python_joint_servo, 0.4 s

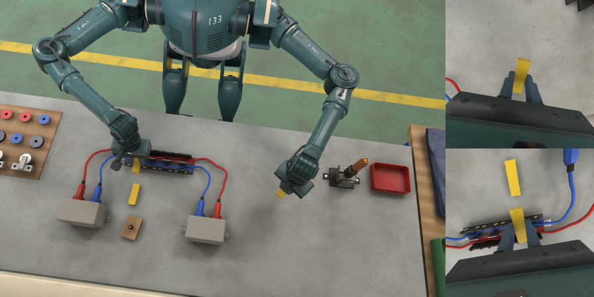R joints 98 33 -102 92 -89 79 -123, 517 -142 904, 11 -1 -99, 3 -100 1, 23. L joints 94 52 -95 75 -88 89 -15, 540 361 913, 0 1 -100, 62 78 1, 23. Torso joints 341. Base. Camera 841 140 1919, -38 0 -93, -13 99 5
right.servo_j([1.708, 0.577, -1.778, 1.607, -1.560, 1.382, -2.149])
right.gripper.move(0.023)
left.servo_j([1.634, 0.905, -1.657, 1.316, -1.530, 1.547, -0.264])
left.gripper.move(0.023)
torso.move(0.341)
base.move(0.000, 0.000, 0.000)

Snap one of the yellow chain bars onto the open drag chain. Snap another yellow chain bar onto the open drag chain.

right.servo_j([1.701, 0.692, -1.797, 1.770, -1.594, 1.373, -2.062])
right.gripper.move(0.000)
left.servo_j([1.621, 0.767, -1.630, 1.503, -1.525, 1.547, 0.281])
left.gripper.move(0.000)
